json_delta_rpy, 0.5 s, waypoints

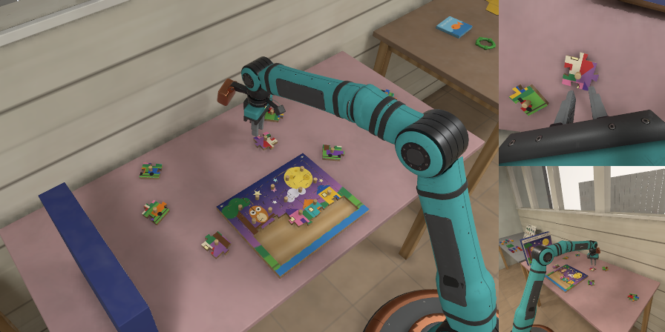R 882 174 45, 0 0 -100, -53 85 0, 26. Camera -29 746 1099, 56 -33 -76, -51 -86 0

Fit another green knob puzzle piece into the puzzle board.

{"arm": {"position": {"x": -25.3, "y": -15.2, "z": -22.0}}}
